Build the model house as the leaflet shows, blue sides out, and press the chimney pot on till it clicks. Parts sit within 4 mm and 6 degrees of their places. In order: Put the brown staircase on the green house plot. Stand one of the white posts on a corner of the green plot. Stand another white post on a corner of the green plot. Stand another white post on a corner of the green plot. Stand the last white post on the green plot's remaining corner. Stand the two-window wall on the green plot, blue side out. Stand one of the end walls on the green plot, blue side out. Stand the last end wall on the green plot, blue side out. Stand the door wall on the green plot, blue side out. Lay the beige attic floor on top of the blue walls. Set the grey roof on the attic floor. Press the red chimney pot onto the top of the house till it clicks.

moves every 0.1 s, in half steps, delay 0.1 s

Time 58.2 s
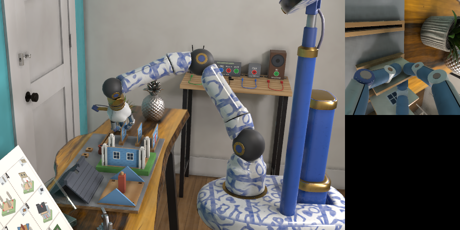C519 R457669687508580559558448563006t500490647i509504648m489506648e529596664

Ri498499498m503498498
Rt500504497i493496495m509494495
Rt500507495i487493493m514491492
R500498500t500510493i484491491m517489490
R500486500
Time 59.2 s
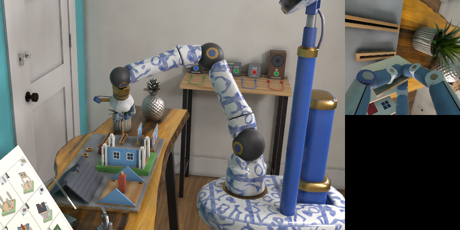C519 R456657684493580559540448576001t500492646i506502646m490505647e537589662

R500456460500424500500
R500464461500424500500
R499472463498424499500
R497476463498422499500
R497476463497422501500
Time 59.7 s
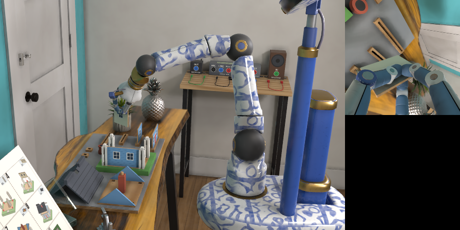C519 R455646673455581539479448583001t500492646i506502646m490505647e561580656

R499476463497424501500e541552612
R497478463497422501500e522570622
R496482464498424499500e500580613
R495484462498424499500e479584601
R493486461498422499500e461586586
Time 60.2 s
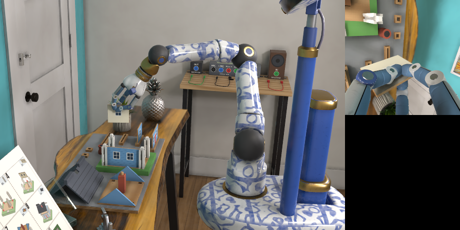C519 R454640661441581498429449548001t500492646i506502646m490505647e569593682

R494488459498422499500e443584566
R493490457498424499500e429576546
R492490452500422500500e417566528
R491492450500422500500e407556510
R490496443500422500500e398546492
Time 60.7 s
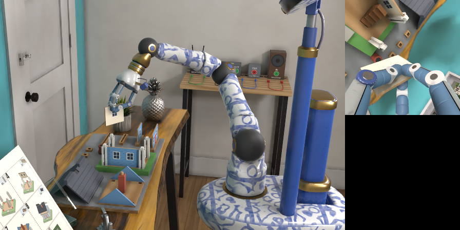C519 R453637648458580457415449487001t500492646i506502646m490505647e553614698

R490500441500424500500e398538476
R492512441500432500500
R492522448500446500500
R496524466500464500500
R499524487500482500500
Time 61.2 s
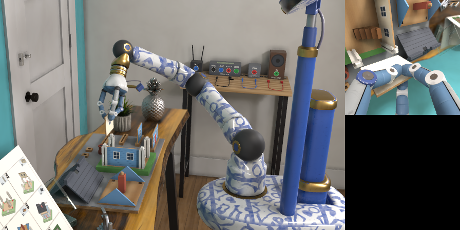C519 R451640632491580440438449441001t500492646i506502646m490505647e528624692

R500514500
hold
R500500500502500501500
hold
hold
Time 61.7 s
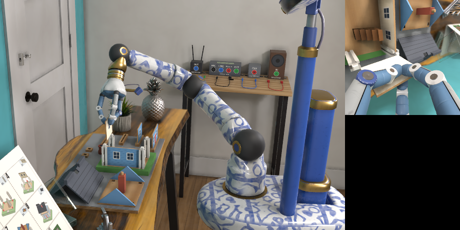C519 R451642632494580440441449437001t500492646i506502646m490505647e525626691

R500502500499502504500
R500504500498504506500
R501506503
R499508502499502504500
R500510500
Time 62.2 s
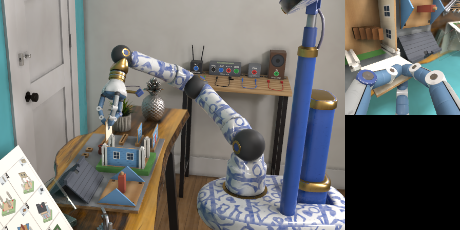C519 R451643632491579439442447439001t500492646i506502646m490505647e527627693

R500512500e507500505
R500514500e508490501
R500512500e508492501
R500512500
R500514500
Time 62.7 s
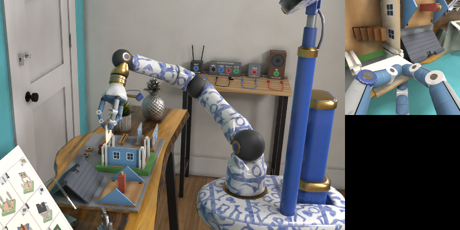C519 R451647632490579439442446439001t500492646i506502646m490505647e529627694

R500524500
R500534500e508502507
R500540500e512496507
R502544501e512502509
R502544501e511500506
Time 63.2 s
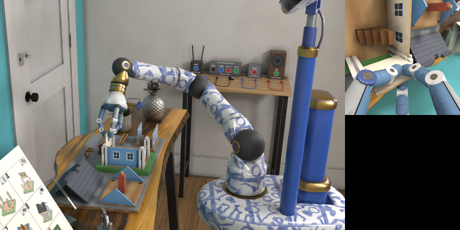C519 R451656632490579439442446440001t500492646i506502646m490505647e531628696

R500540500e509496504
R500532500
R500522500
R500512500
hold
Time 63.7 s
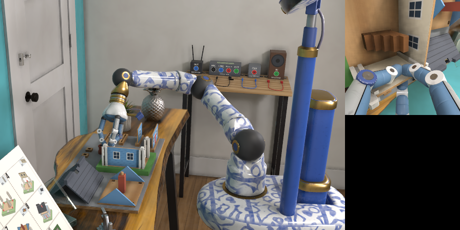C519 R451665632490579439442445440001t500492646i506502646m490505647e533629697

hold
R500500500t500505497i493496496m508495496
R500498500t500499500i499500500m500499500
R500496500i501500500m499500500
R500494500t500499500i501501500m499501500
R500484500t500499499i502502499m499501499
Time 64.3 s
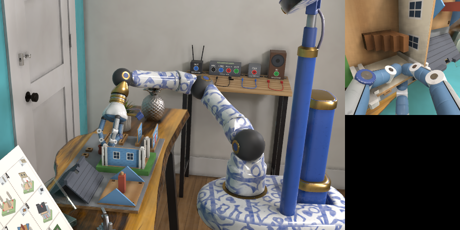C519 R451664632490579439442446440005t500490647i507502647m488506648e533629697

R500468500t500498499i502502499m498501499
R501444503501502498500t500492500i508506500m494504499
R505424510502506494500t500491500i509506500m493504499
R519434541501516485500i508505501m496503500
R530458573500526477500m499501500
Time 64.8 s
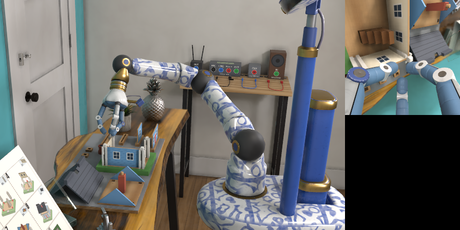C519 R452651634490580440438448441020t500482646i514508646m482510646e533622694

R537478593501536468500
R539496596503542463500t500499501
R538506598506548462500
R538512598507548460500
R539518594506548462500
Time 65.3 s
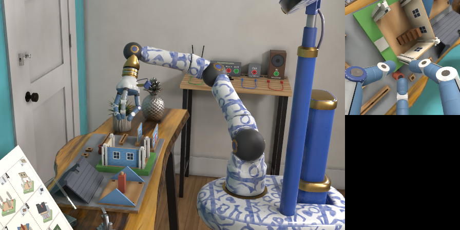C519 R462647660494584446408474470024t500480647i517509647m482510647e544615695

R537526593507546464500e525496507
R534542586507540471500
R528558573505534476500
R518566543504522484500
R507564515503508493500
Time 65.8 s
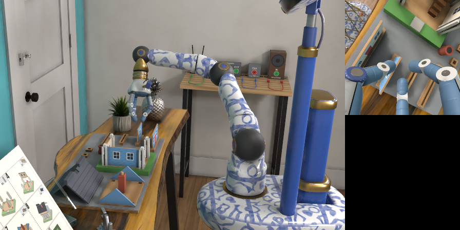C519 R472659682499587450400503507024t500480647i517509647m482510647e551615698

R501550503503502497500
R500532500
R500514500
hold
hold
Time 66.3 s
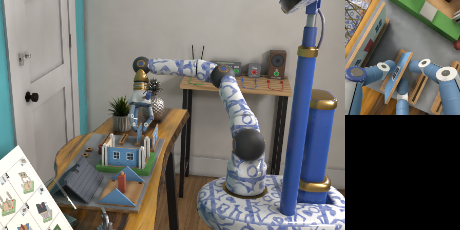C519 R472669683500588452401505509024t500480647i517509647m482510647e553618700

hold
Rt500506500i495498500m504498500
R500498500
Rt500506500i495498500m505498500
Rt500506500i495497500m505497500
Rt500506500i495497500m505497500
Rt500506500i495497500m505497500
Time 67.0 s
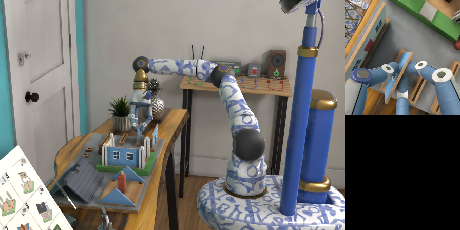C519 R472668683500588452401505509012t500487647i512507647m487508647e553618700

Rt500501499i495497499m505497499
Ri494496499m500499499
Rt500505498i497497498m503497498
Rt500510496i493495495m507495496
Rt500514494i489492492m513492493
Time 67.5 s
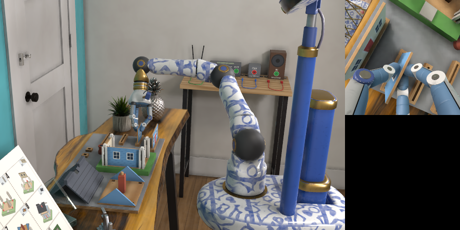C519 R472668683500588452401505509005t500488647i507505647m491506647e553618700

Rt500514493i487490491m514491492
R500492500m512491492
R501480498
R500462496
R502438490
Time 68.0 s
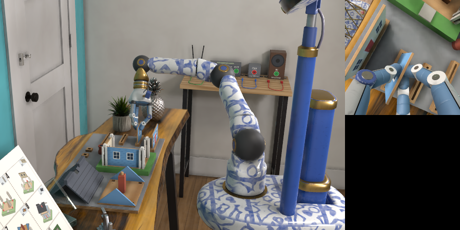C519 R472666683500588452401505509001t500490647i506506646m494505646e553617700

R505424476
R506422455
R509428437i489490492m510491493
R514438424
R515450416
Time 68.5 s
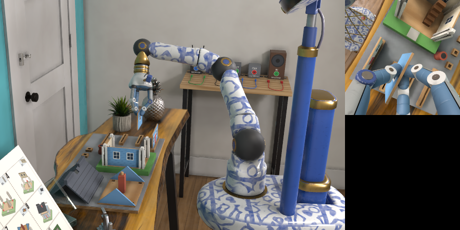C519 R474647673500588452401504509001t500490647i506505646m494505646e553608693

R514458411
R515468409
R516474406
R517482404
R515492403498502499500e508480478
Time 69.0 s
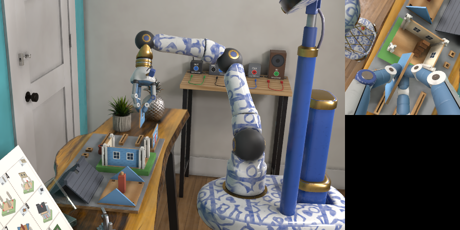C519 R477637652500588453401505509001t500490647i506505646m494505646e557598685

R514504413
R510520435
R507526460
R503526482
R501518496t500514493i490489492
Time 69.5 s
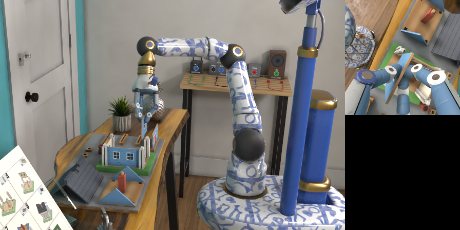C519 R481639629500588453401505510001t500490647i506505646m494505646e559593680

hold
hold
Rt500513493i488491491m511492492
hold
R500504500
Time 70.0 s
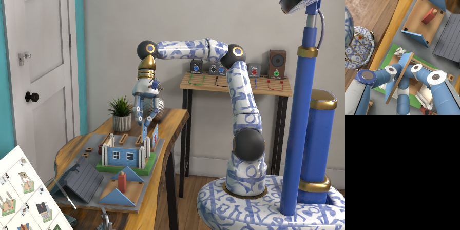C519 R481641628500588452401505510001t500490647i506505646m494505646e559594681

R501510498501498498500
R503514499
R500514500
R500512500
R500512500
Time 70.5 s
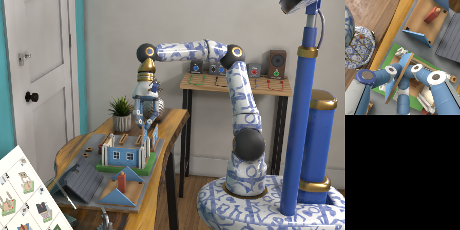C519 R481644628501588453401506509001t500490647i505505646m494505646e558594681

R500512500
R500514500
R500520500
R500528500
R500536500
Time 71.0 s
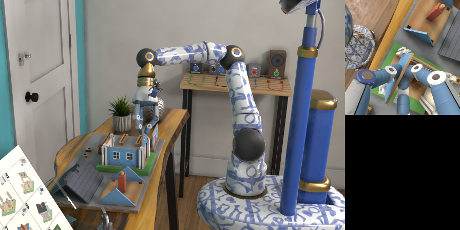C519 R481649628501588453401506509001t500490647i505505646m494505646e558595682

R500544500
R500544500e495514513
R502542501e493514512
R500536500e495508509
R500528500e496506505
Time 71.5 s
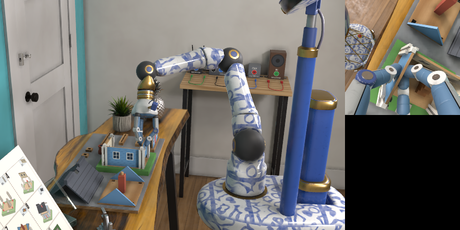C519 R481659628501588452401506509001t500490647i505505646m494505646e557598685

R502518501
hold
hold
R499498502t500510495i491493494m508494495
Rt500503498i497498498m503498498
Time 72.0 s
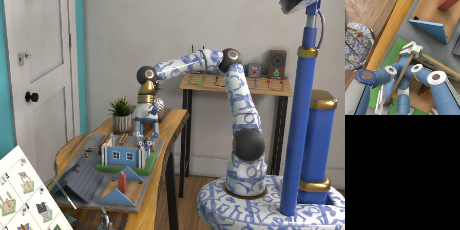C519 R481664628501588453401506509001t500490647i506505646m494505646e557599686

R498496499t500499500i501500500m499500500
R498492499t500499500i501500500m499500500
R500484500t500499500i502501500m499501500
R502470501t500498500i502501500m498501500
R501446503503506497500t500494499i505502500m495502500
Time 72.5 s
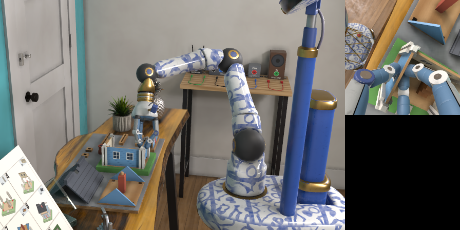C519 R481661628501588453401506509006t500488648i508507646m492507646e557598685

R502428507507514492500t500491499i509504500m490504500
R504438529515532484500t500493499i508503500m492503500
R507456554524550477500t500497500m495502501e521454444
R509474561526560476500
R507488560528562476500
